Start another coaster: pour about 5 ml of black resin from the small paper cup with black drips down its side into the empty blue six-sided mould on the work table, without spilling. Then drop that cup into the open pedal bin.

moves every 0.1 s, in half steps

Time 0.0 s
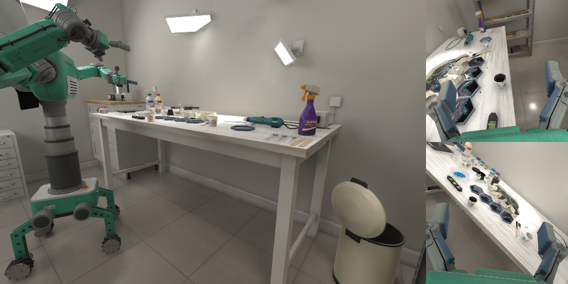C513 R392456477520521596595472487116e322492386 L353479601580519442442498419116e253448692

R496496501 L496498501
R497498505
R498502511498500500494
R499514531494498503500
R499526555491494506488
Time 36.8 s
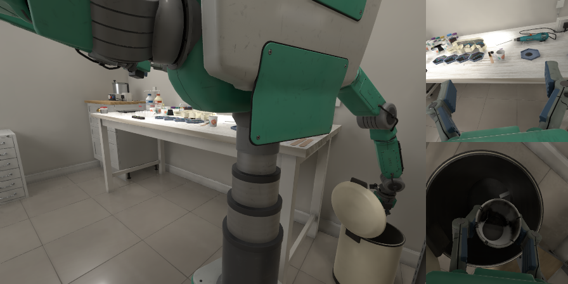C513 R702641464508596527596500470042e656516438 L449479438546519587589498454116e373448326

hold
hold
hold
R500496500
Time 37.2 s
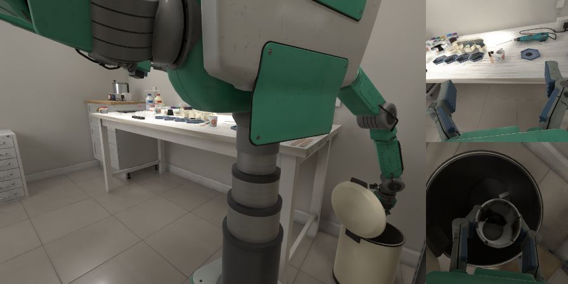C513 R702641464508596527596500470042e656516438 L449479438546519587589498454116e373448326

hold
hold
hold
hold
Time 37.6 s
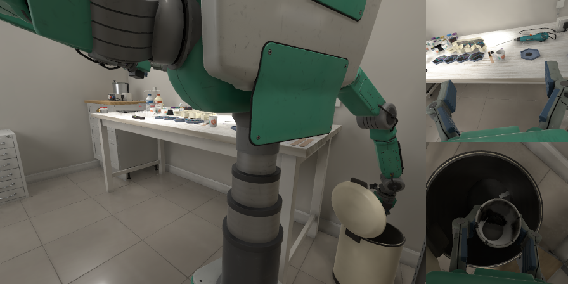C513 R702641464508596527596500470042e656516438 L449479438546519587589498454116e373448326

hold
hold
hold
R500496498500500500540
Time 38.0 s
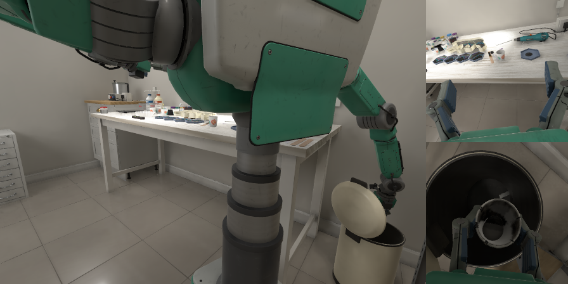C513 R702641464508596527596500470042e656516438 L449479438546519587589498454116e373448326

R498496498500500500540
R498496498500500500540
R500494500500500500540
R500494500500500500540
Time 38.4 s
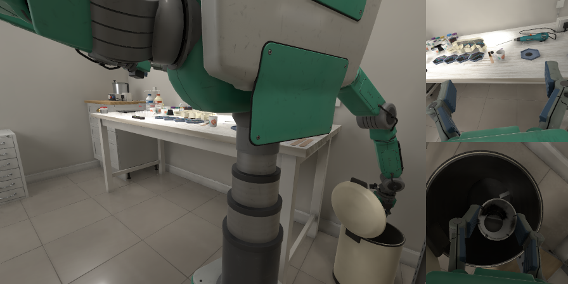C513 R702641464508596526596500470063e656516438 L449479438546519587589498454116e373448326

R500496498500500500534
hold
hold
hold
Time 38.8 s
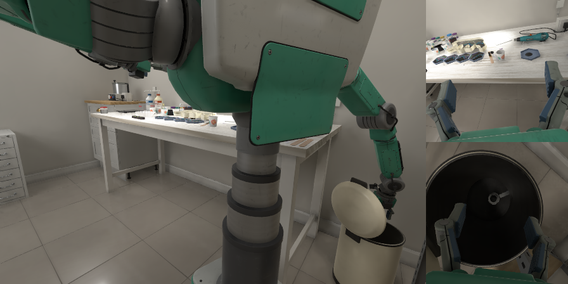C513 R702641464508596526596500471085e656516438 L449479438546519587589498454116e373448326

hold
hold
R500492498
R500484498
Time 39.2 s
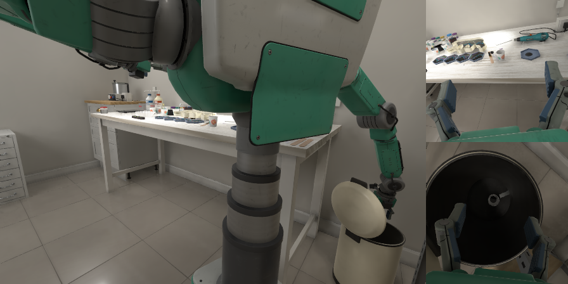C513 R702641464508596526596500470085e656516438 L449479438546519587589498454116e373448326

R502462498e525454502
R500436498
R500412500
R496400501
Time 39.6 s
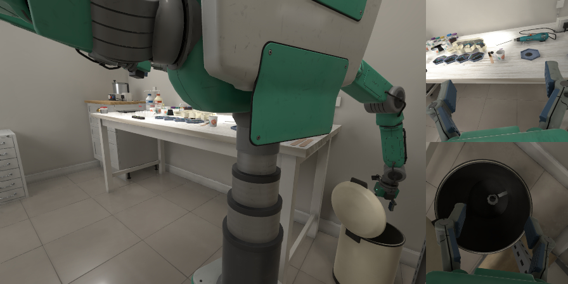C513 R702627464508596526595500470085e662501440 L449479438546519587589498454116e373448326

R496396501
R496394499
R498398498
R498406498
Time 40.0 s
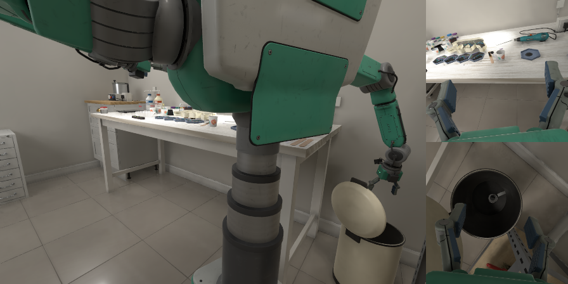C513 R702606464508596526596500470085e661479453 L449479438546519587589498454116e373448326

R500430498
R500458498
R502480498
hold
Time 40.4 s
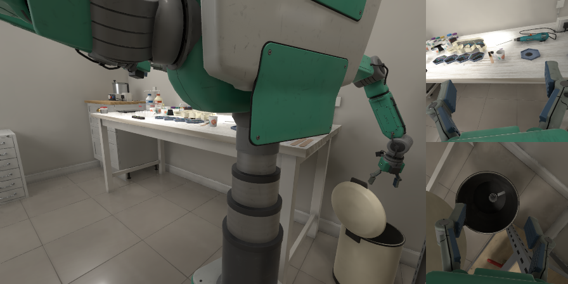C513 R702599464508596526596500470085e657473461 L449479438546519587589498454116e373448326

hold
hold
hold
hold
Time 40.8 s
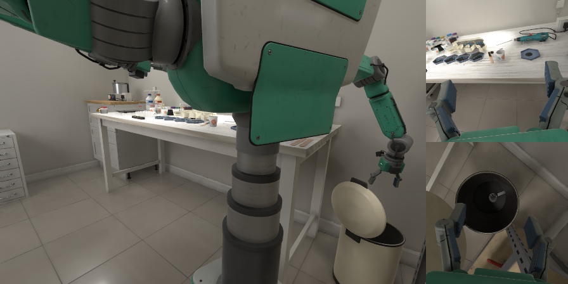C513 R702599464508596526596500470085e657473461 L449479438546519587589498454116e373448326

hold
hold
hold
hold
